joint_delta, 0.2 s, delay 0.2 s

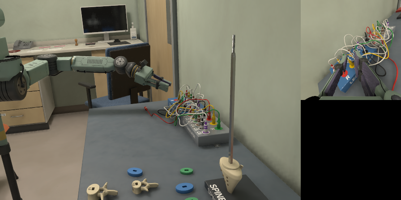R joints -82 93 94 98 46 23 68, 861 166 891, 79 -50 -36, -61 -70 -37, 19. Torso joints 571. Base. Camera 608 -1082 1221, 13 94 -30, 99 -16 -6

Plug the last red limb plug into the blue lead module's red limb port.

R522538452417474727573500 B500500500
